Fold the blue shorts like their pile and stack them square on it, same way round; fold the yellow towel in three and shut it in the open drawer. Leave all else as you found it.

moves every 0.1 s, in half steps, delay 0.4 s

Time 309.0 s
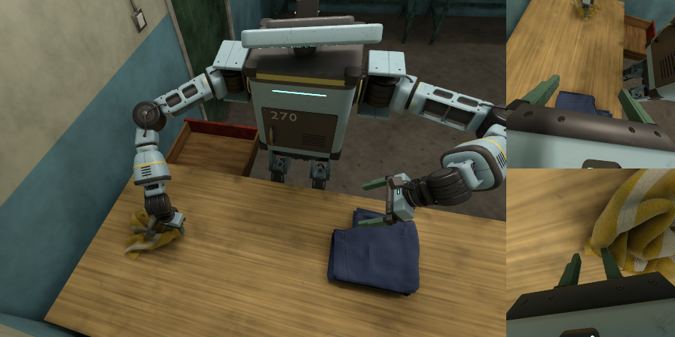C553 R397769372500600500404500527038e392670436 L561687348431569521529500596110e655657387

L507498496
hold
hold
hold
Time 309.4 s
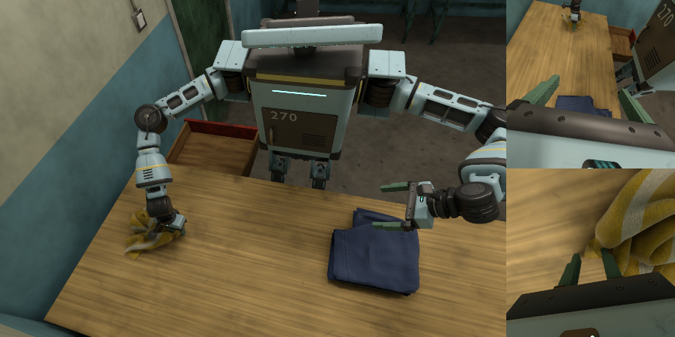C553 R397772372500600500404500527038e393673435 L570684344426559532540500592110e656659389

hold
Le500492500
L497500499
hold
L500502500
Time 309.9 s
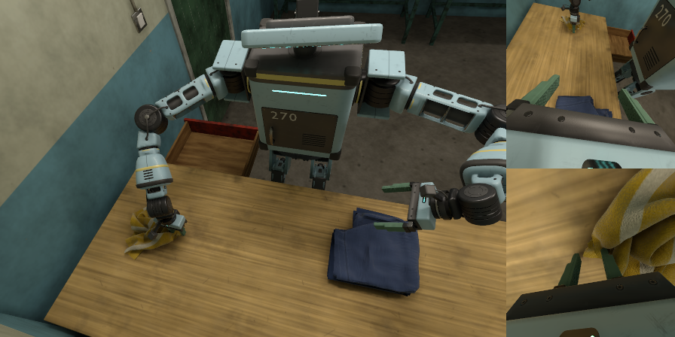C553 R397772372500600500404500527037e393673435 L570684344426559532540500592110e656659389

hold
hold
hold
R498504501
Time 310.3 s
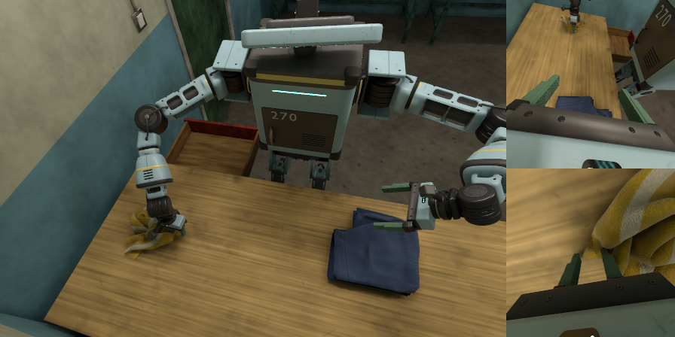C553 R397772372500600500404500527037e393673435 L570684344426559532540500592110e656658388

hold
R501504502
hold
R498506501
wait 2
R498506501500500500494
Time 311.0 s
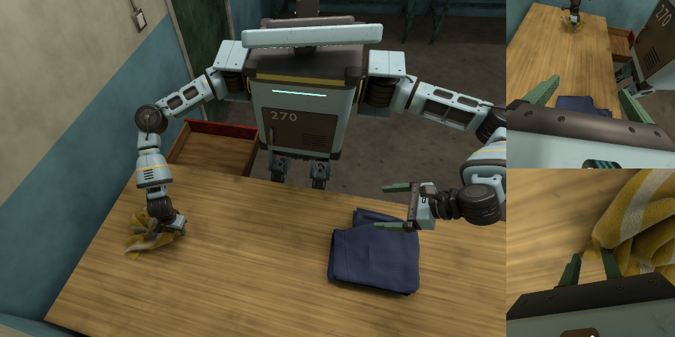C553 R397773372500600500404500527037e393673435 L570684344426559532540500592110e656658389

R495506503
R495504503500500500493
R493504504
R493504504501500497494
R491506505
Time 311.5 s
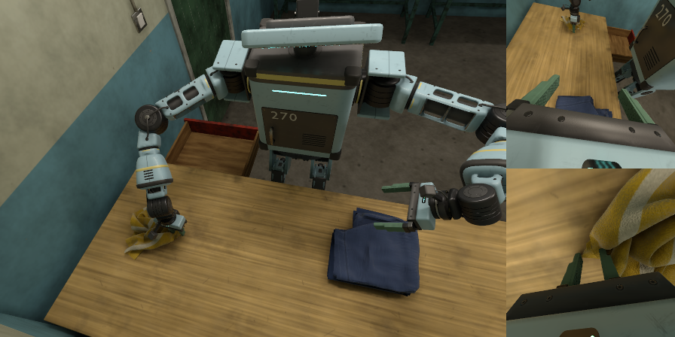C553 R396773372499600500404500527031e393673435 L570684344426559532540500592110e656658389

R493506504500500500494
R491506505
R491506505502500499495
R491506505
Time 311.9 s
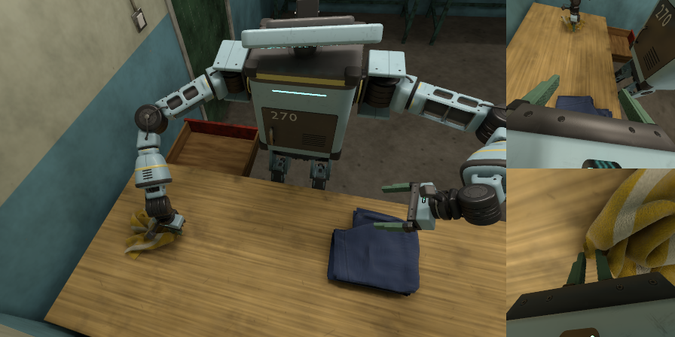C553 R395773373500600500404500527018e393673436 L570684344426559532540500592110e656658389

R495506503500500500495
R495506503
hold
hold
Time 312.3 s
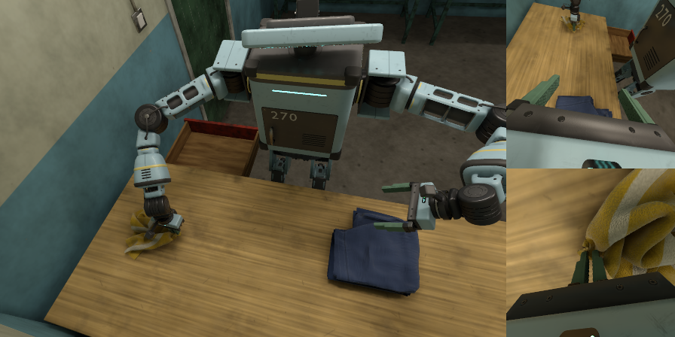C553 R394773373500600500404500527008e393673436 L570684344426559532540500592110e656658389

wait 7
R497504504503500501500
hold
hold
R496504502
R498502501
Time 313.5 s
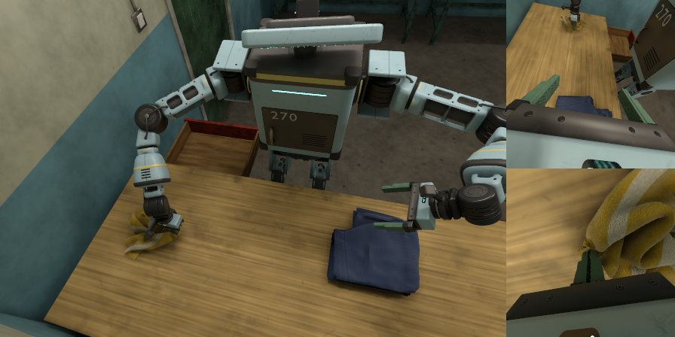C553 R394773373500600499404500527003e392673436 L570684344426559532540500592110e656658389

R503492501
R507480501
R510474502
R512472501
R513472498
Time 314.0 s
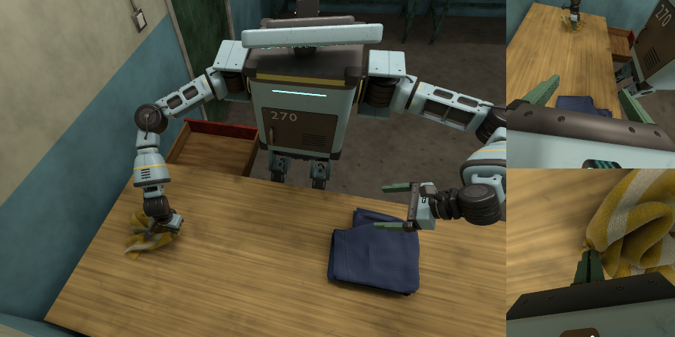C553 R394772373500600500404500527002e392673436 L570684344426559532540500592110e656658389

R513472498502500499500
R511472499
R512472501
R512472501
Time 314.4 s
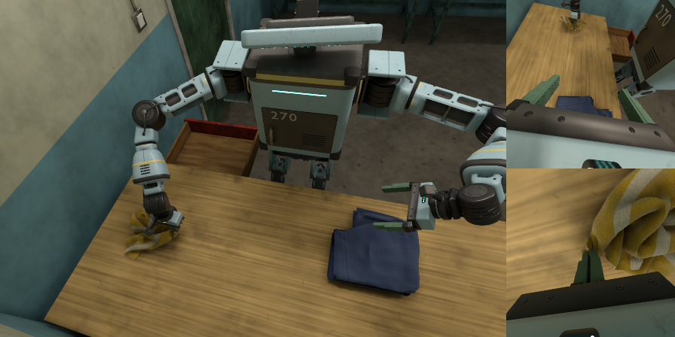C553 R396766373500600500404500527002e391670438 L570684344426559532540500592110e656658389

R511474499
R508486498
R503498501
hold
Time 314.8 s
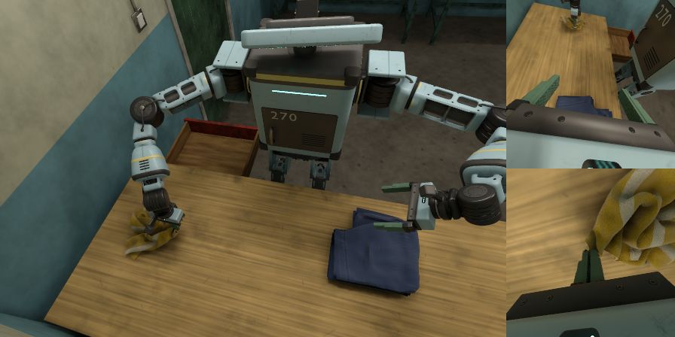C553 R398760373500600501404500527002e390668439 L570684344426559532540500592110e656658389

hold
R500500500
hold
hold
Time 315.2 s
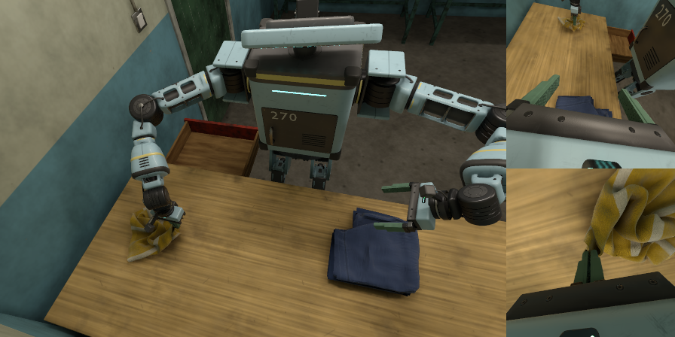C553 R400757373500600501404500527002e390666440 L570684344426559532540500592110e656658389

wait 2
R507478501498498501500e496484506
R513456503496498500500e492474515
R515448503496498500500
R513450504496496502500
R514448502496496502500
R514450502496498500500
R515450503496498500500
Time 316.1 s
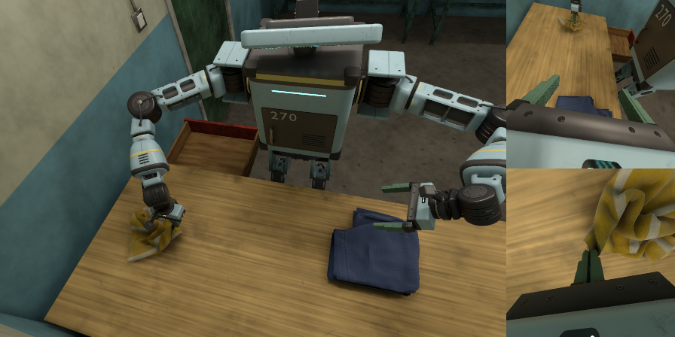C553 R401753373500600499403500526002e389663442 L570684344426559532540500592110e656658389

R515448503496496500500
R514448502496496500500
R514450502496498500500
R515450503496498502500e497480513
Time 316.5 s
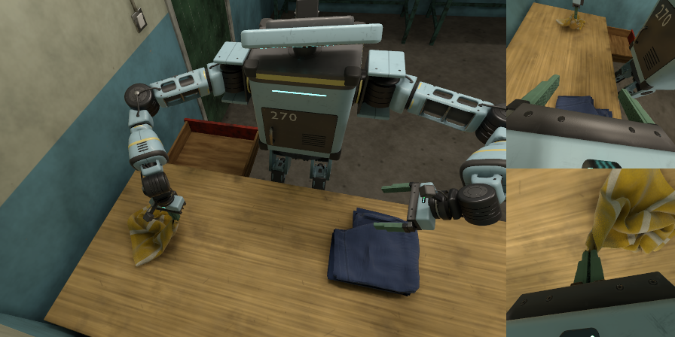C553 R404741373499600496403500524002e387659446 L570684344426559532540500592110e656658389

R515448503496496502500e499478512
R515448503496496500500
R515450503496498500500
R514452502496498500500
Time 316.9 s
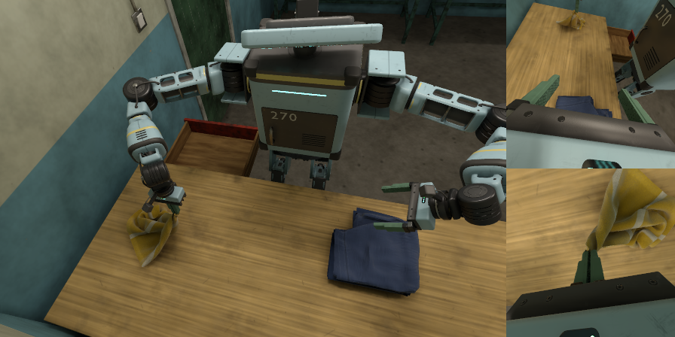C553 R407730374499600492402500522002e386656450 L570684344426559532540500592110e656658389

R514448502496496500500
R520446503494496501500
R527446504494498501500
R527444504494498501500
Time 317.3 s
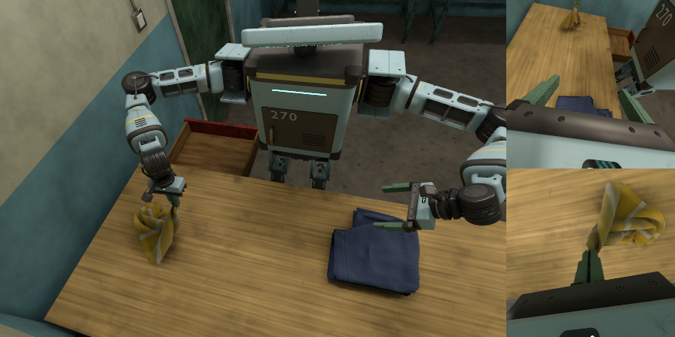C553 R411718375498599488402500519002e386652453 L570684344426559532540500592110e656657389

R527444504494496501500
R527444504494496501500e502478504
R527444504494498501500e503476501
R530444505494498501500e505476497
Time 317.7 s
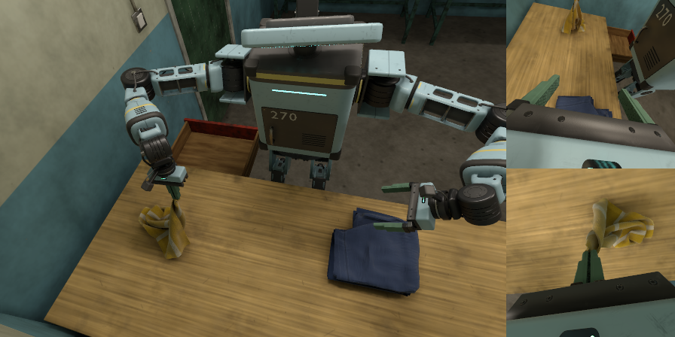C553 R415707375497599484402500517002e386650455 L570684344426559532540500592110e656657389

R530444505494496501500
R527442504494496501500
R527446504496498500500
R527444504494498501500
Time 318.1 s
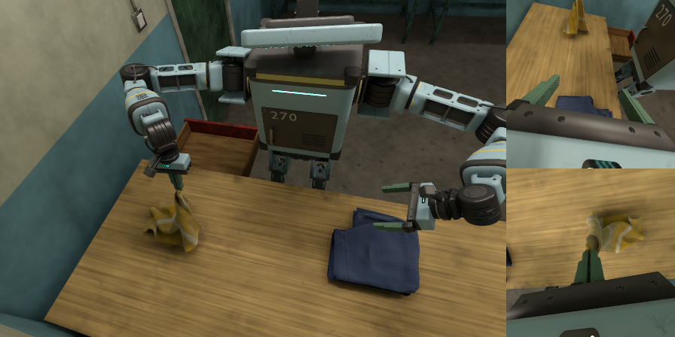C553 R421694376497598479401500515002e386645456 L570684344426559532540500592110e656658389

R527444504494496501500
R527444504494496501500
R529444503494498501500
R527446504494498501500
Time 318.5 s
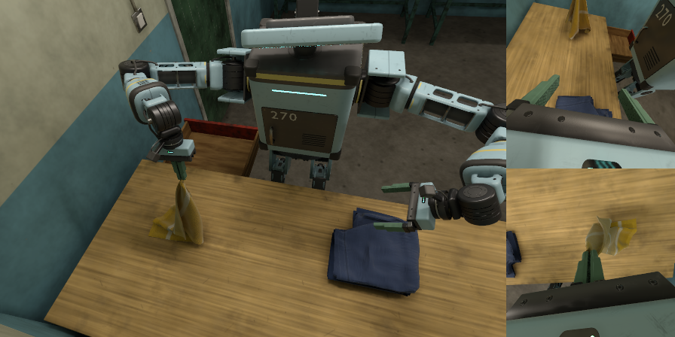C553 R428680377497596473401500513002e388640455 L570684344426559532540500592110e656658389

R527444504493496499500
R524446503491496500500e512472496
R522448504491498500500e511472499
R521450502491498500500e509476500
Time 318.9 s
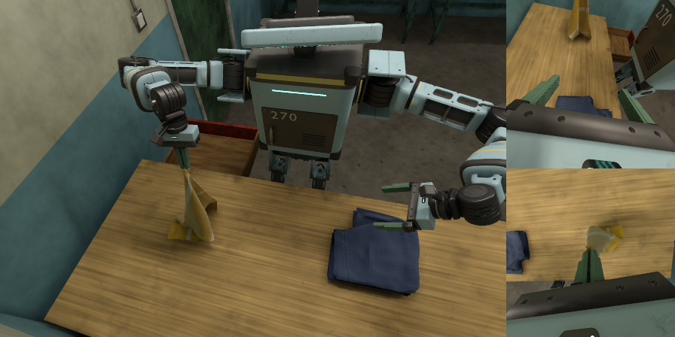C553 R434667378497595468401500511002e389635453 L570684344426559532540500592110e656658389

R521450502491498500500
R520450503492496502500
R520452503492496502500
R521450502491498500500
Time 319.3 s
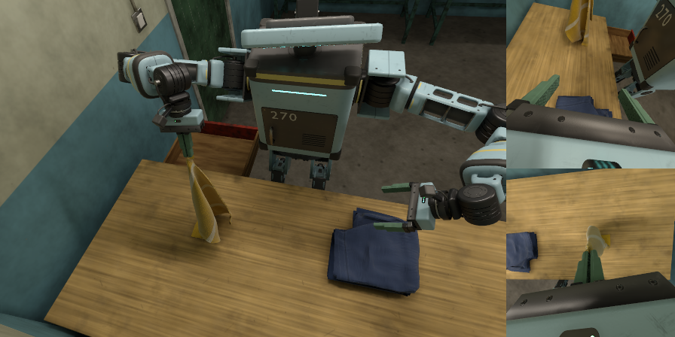C553 R439657379497593463400500508002e391630453 L570684344426559532540500592110e656658389

R521448502491498500500
R517462503494498501500
hold
hold
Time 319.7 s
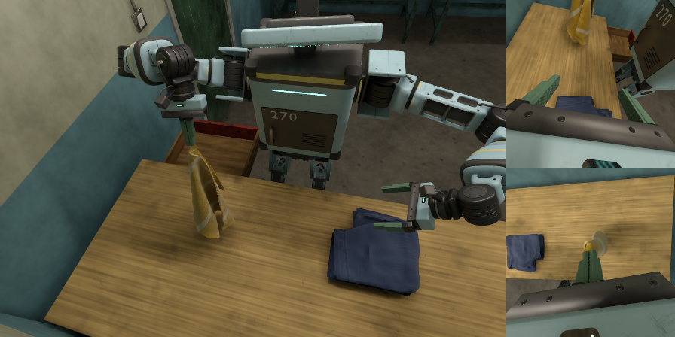C553 R443646380497590457400500506000e393626452 L570684344426559532540500592110e656658389

hold
R500500500
hold
hold
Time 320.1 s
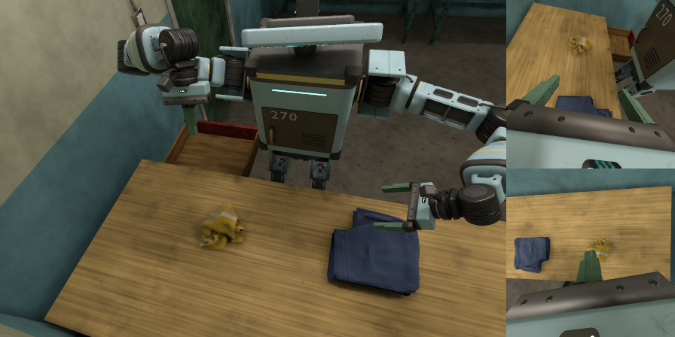C553 R447638380498588453400500505000e395622451 L570684344426559532540500592110e656657389

hold
hold
hold
hold
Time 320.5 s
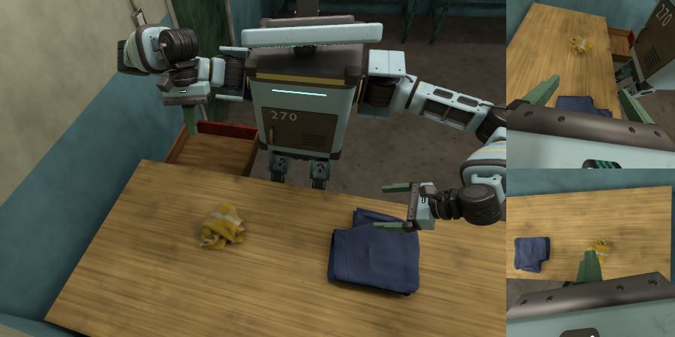C553 R447638380498588453400500505000e395622451 L570684344426559532540500592110e656657389

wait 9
R501532511506502499513
R501568520513504500527
R499584521517506498500
R499584521519506497527
R501584520517506498500e489524501
R501586520517506498513e492520502
R501584520517506498500
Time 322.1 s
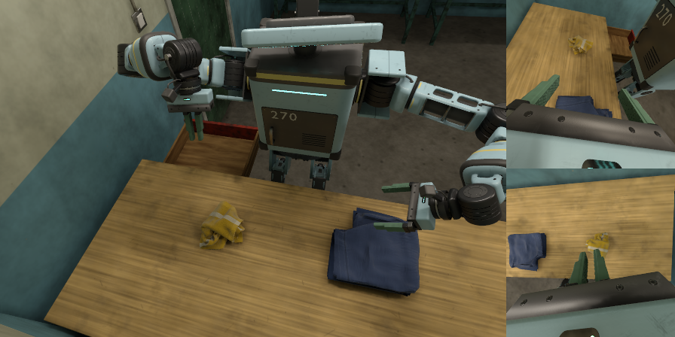C553 R447648383497591459400500507020e394625451 L570684344426559532540500592110e656657389

R501584520517506498514
R499584521519506497500
R499582521519506497514
R501582520517504498500
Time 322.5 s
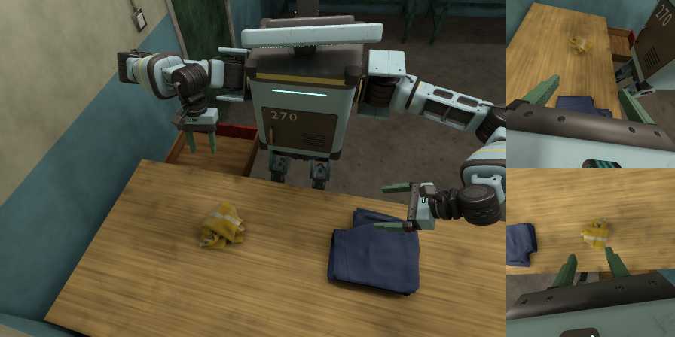C553 R447667387497596472401500512053e391630451 L570684344426559532540500592110e656658389

R503578519515504499500
R501548511511504499500
R500514504
hold
